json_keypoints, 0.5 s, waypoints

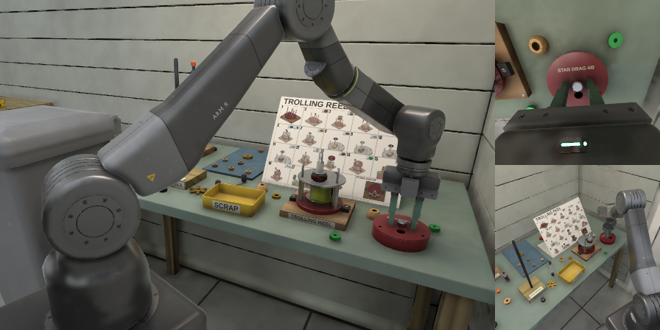R 645 -255 45, 0 0 -100, 29 -96 0, 35. Base. Camera -113 -454 417, 70 63 -33, 67 -74 2
{"arm": {"points": [645.4, -255.0, 164.6, 637.1, -228.7, 44.6, 653.0, -281.7, 44.7]}, "base": [0.0, 0.0, 0.000]}

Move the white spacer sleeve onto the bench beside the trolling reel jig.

{"arm": {"points": [641.0, -236.7, 218.9, 633.6, -213.2, 98.9, 647.8, -260.5, 98.9]}}
